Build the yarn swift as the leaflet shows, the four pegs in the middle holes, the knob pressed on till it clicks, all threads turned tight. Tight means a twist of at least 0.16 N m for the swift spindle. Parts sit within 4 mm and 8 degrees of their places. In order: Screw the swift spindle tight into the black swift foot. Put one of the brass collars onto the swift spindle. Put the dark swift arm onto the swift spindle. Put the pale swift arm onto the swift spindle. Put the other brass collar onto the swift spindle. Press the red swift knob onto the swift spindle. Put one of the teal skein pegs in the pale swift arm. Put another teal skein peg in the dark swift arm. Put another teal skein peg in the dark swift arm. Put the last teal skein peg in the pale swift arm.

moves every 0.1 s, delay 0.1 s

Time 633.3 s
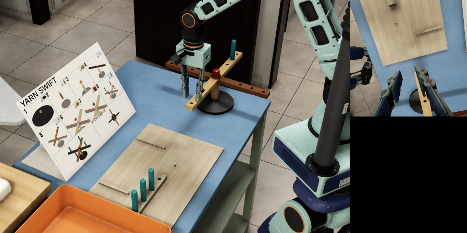C538 R512749588500600500411500545034e574628554

R474509446
R473508446500500500500
R473509445
R472509444
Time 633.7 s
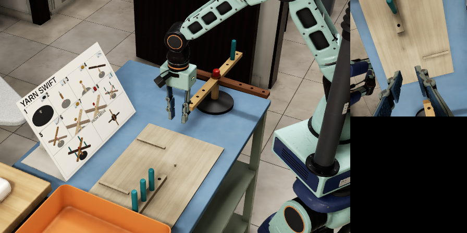C538 R500753564500600501411500545034e567632545

R473509445
R474509447
R475512450
R478516455
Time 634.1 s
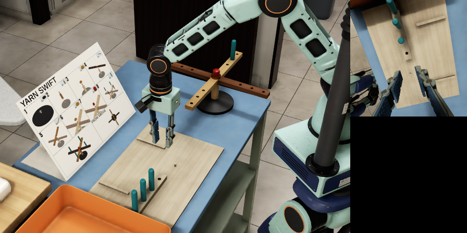C538 R490757543501600500411500545034e561636538

R486518471
R494517487
R498511496
hold
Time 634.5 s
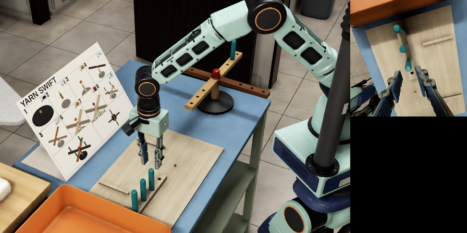C538 R483764529501600500411500545034e554643531

hold
hold
hold
R500508500
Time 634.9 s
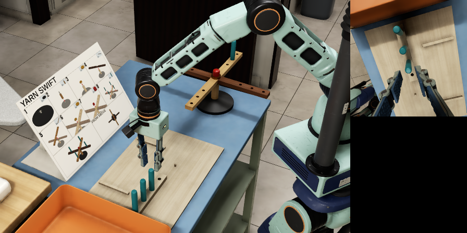C538 R483765528500600500411500545034e554643531

R500518501
R500530501
R500537500
R501537500
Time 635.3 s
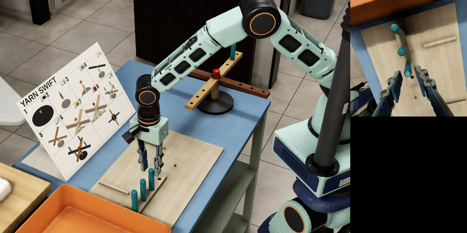C538 R483775529500600500411500545034e549649531

R500531500
R500522500
R500514500
R500507500
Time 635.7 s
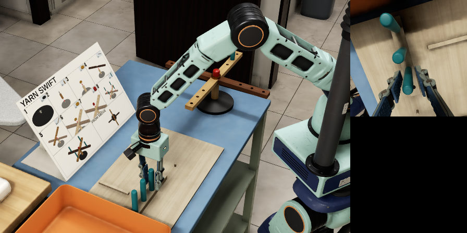C538 R483786529500600500411500545034e545654530

hold
hold
hold
R500500500500500500466
hold
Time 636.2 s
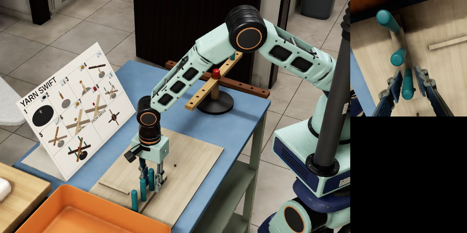C538 R483788529500600500411500545034e544655530

hold
hold
hold
hold
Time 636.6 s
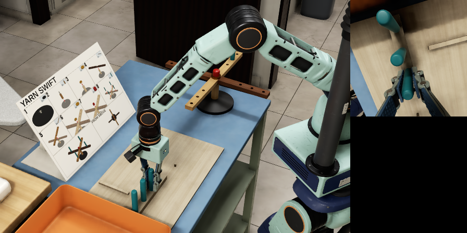C538 R483788529500600500411500545017e544655530

hold
hold
R500494500
R500483500
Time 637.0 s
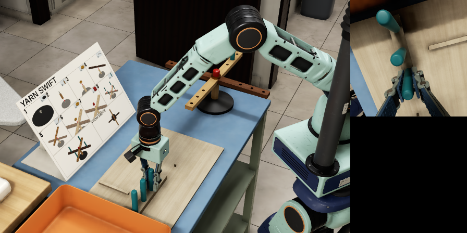C538 R483788529500600500411500545016e544655530

R501470506
R503460516
R506462531
R509474547
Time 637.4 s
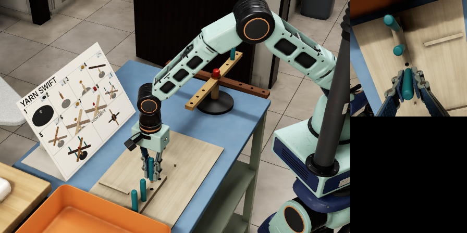C538 R483776532499600500411499545016e550648532

R510485557
R510488561
R511490559
R511490560
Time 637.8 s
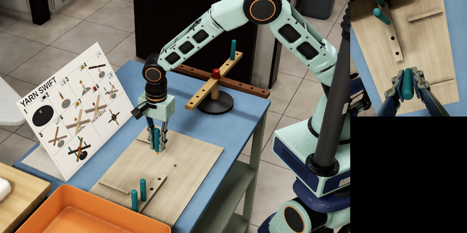C538 R488767559500600500411500545016e556641547

R511490559
R510489561
R510489559
R511490560
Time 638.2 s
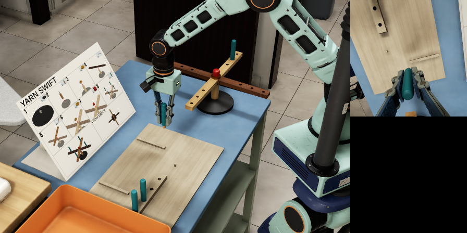C538 R492762582500600500411500545016e558640556

R511490560
R511490561
R510490561
R510490560
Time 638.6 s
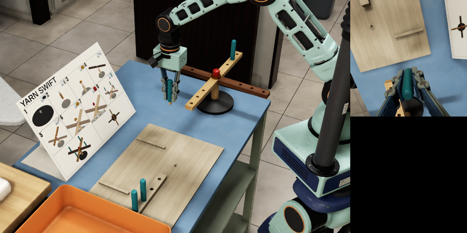C538 R498757612500600500411500545016e560643571

R511490561
R510490560
R510490560
R510490560
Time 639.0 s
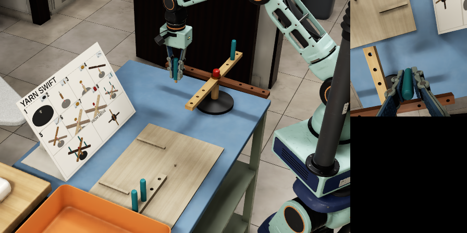C538 R503753639501600500411501545016e561651584

R510493559500500501500
R510498556
R508506542
R504514523
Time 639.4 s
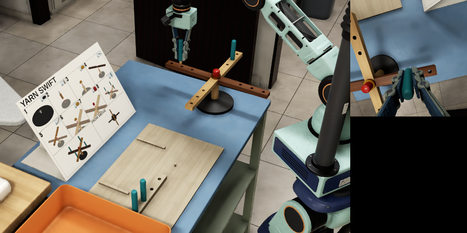C538 R507750661500600499411500545016e562661596

R500514508
hold
R500501500
hold
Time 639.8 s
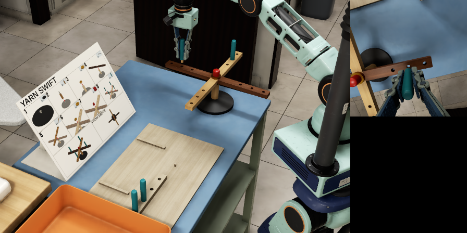C538 R508755667500600500411500545016e562667600

hold
R500507500
R500513500
R499515500
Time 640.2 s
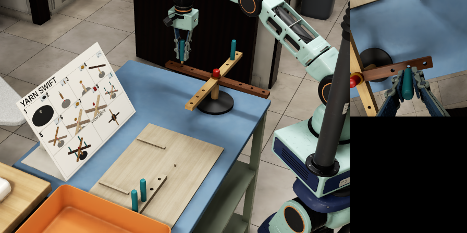C538 R508757667500600500411500545016e562667600

R499513500
R500512499
R500511500
R500506500
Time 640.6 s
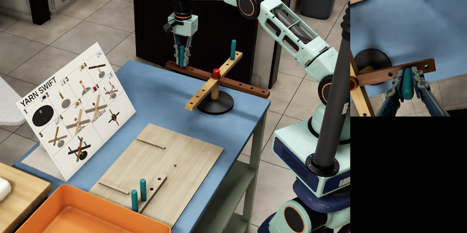C538 R508762667500600500411500545016e561669601

hold
hold
hold
R500500500500500500517
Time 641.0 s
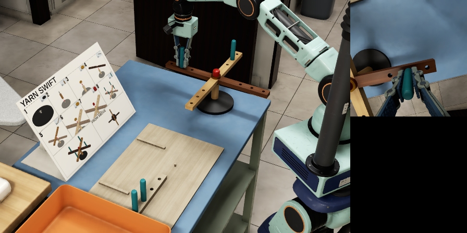C538 R508763667500600500411500545016e561670601

hold
hold
hold
hold
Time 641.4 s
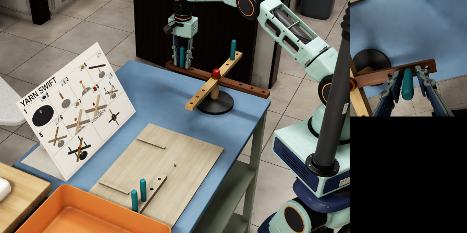C538 R508763667500600500411500545033e561670601

hold
R500498500
R500489500
R500477500
R500462500
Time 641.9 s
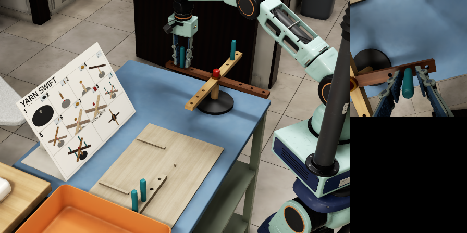C538 R507761667500600500411500545034e561669601

R500451498
R497451487
R494460472
R491479456
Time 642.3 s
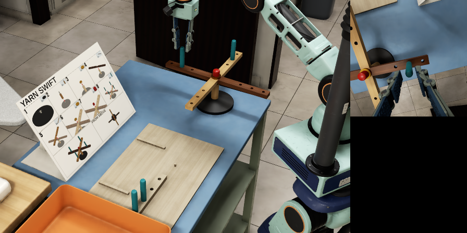C538 R507740663499600500411499545034e563658595

R489498446
R488508441
R488509440
R489509441
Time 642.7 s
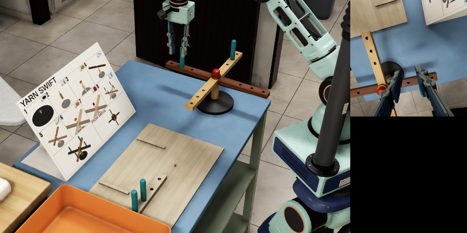C538 R502739643499600500411499545034e564647583

R489509442
R488510441
R488509441
R488509441
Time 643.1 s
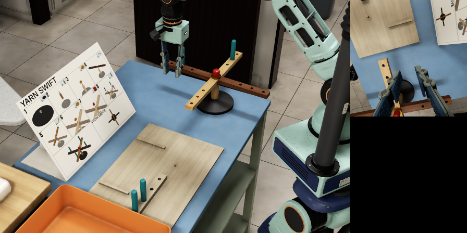C538 R497743613499600500411499545034e564638567

R488509442
R488509442
R488509442
R488509441
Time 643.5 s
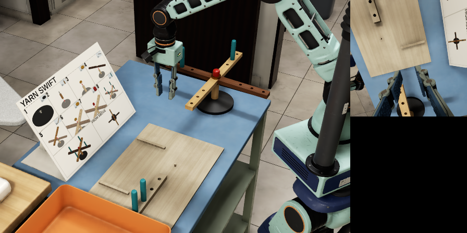C538 R491748587500600500411500545034e563636556

R489510442500500499500
R488510442
R488510442
R488509442
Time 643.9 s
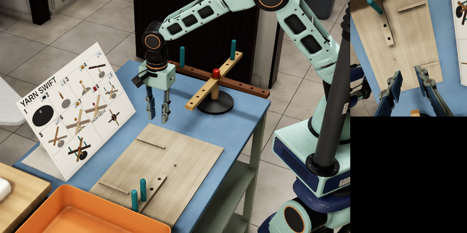C538 R486752561500600500411500545034e560637545

R488509442
R488510441
R488510442
R489513445
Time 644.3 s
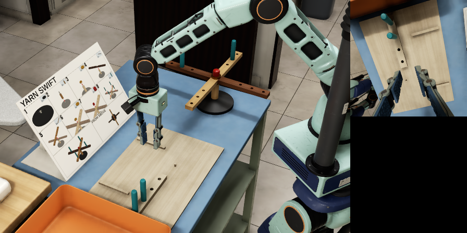C538 R481756535501600500411500545034e555642534

R490516452
R494518468
R497517486
R499510496
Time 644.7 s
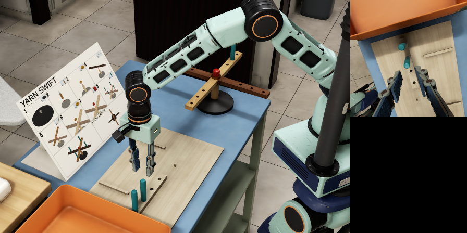C538 R477762518501600500411501545034e552647528

hold
R500500500
hold
hold
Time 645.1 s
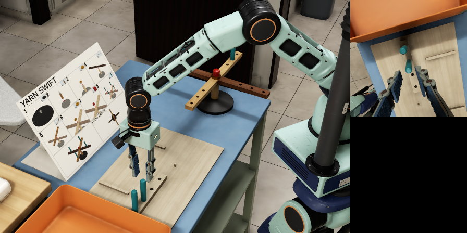C538 R477765517500600500411500545034e551648527

hold
R500508501
R500519501
R501530500
R500537500
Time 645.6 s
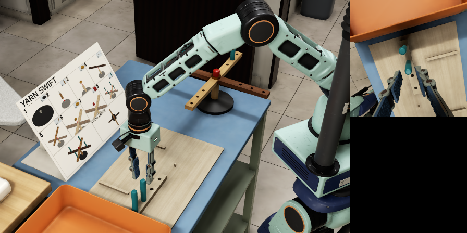C538 R477770517500600500411500545034e548651527

R500537500
R500532500
R500523500
R500515501
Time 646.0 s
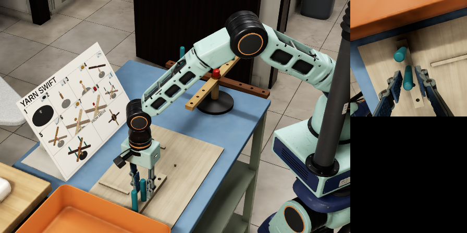C538 R477786517501600500411501545034e543659526

R500507501
hold
hold
hold
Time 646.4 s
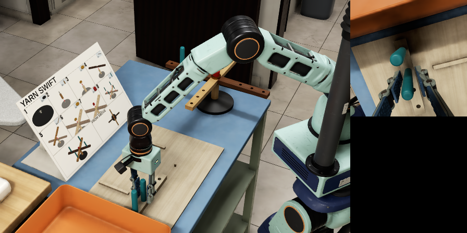C538 R477788518500600500411500545034e542660526

R500500500500500500466
hold
hold
hold
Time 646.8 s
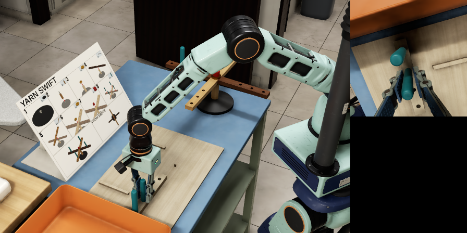C538 R477788518500600500411500545017e542660526

hold
hold
hold
hold
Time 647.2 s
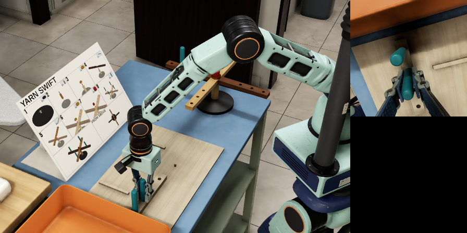C538 R477788518500600500411500545016e542660526

R500498500
R500489500
R501478501
R506466507
R513460515
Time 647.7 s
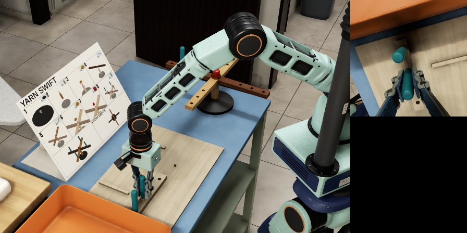C538 R478782518500600500411500545016e546654527

R523467528
R532480539
R537487545
R538489546
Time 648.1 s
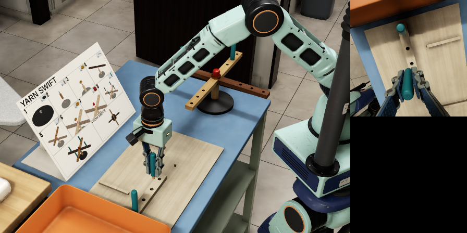C538 R487770529499600500411500545016e554643532

R538490545
R538490546
R538490546
R537491545
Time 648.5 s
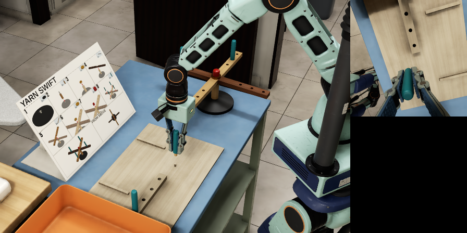C538 R506764552499600499411500545016e568631544

R537491545
R537490545
R538490546
R537490545
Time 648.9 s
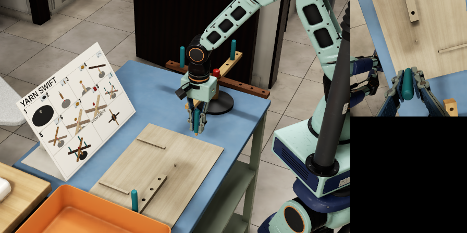C538 R520761570500600500411500545016e577626550

R536491545
R536491545
R538490546500500500500
R537490546
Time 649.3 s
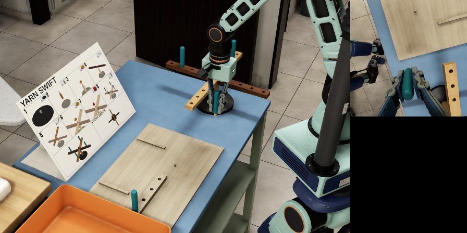C538 R539756593500600500411500545016e589622557

R537490546
R537491546
R537491546
R536492545
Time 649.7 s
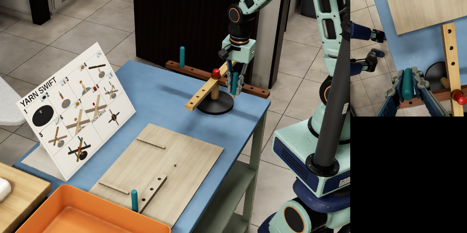C538 R553752611499600499411500545016e593622561

R535496543
R531502538
R519510524
R509515511
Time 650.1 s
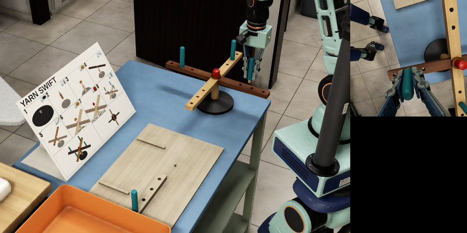C538 R568750629500600499411500545016e595623569

R502511503
hold
hold
hold
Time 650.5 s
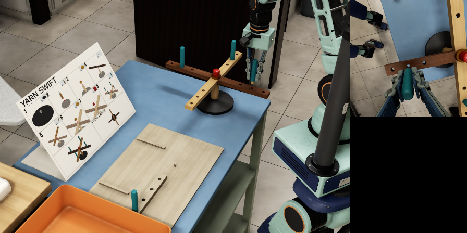C538 R571755632500600500411500545016e594625572

R500507499
R500513499
R499515499
R499513500
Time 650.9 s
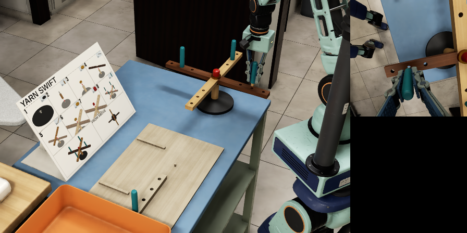C538 R571758632500600500411500545016e593626574

R500512499
R501510500
R501506500
hold
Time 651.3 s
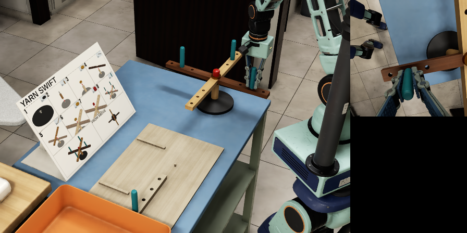C538 R571763632500600500411500545016e591628576

hold
hold
R500500500500500500517
hold
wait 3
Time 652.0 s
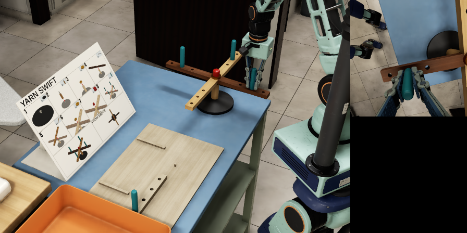C538 R571763632500600500411500545016e591628577

hold
hold
hold
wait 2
R500494500
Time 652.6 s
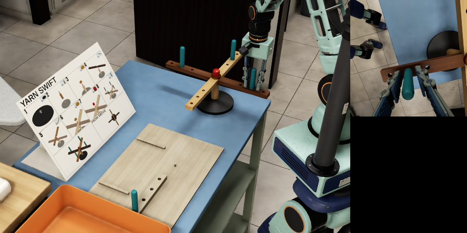C538 R571763632500600500411500545034e591628577

R500483500
R500467500
R499452500
R494449493
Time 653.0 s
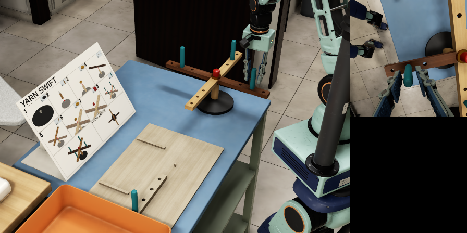C538 R571750632500600500411500545034e596623569

R485455481
R475472468
R466492458
R462506453
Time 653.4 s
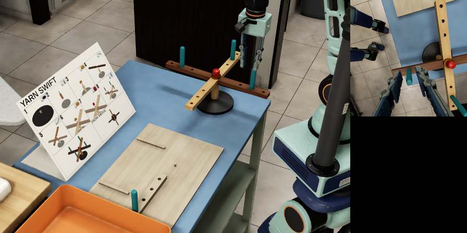C538 R563737621500600501411499545034e602619560

R461509452
R462509451
R462509451
R462510451
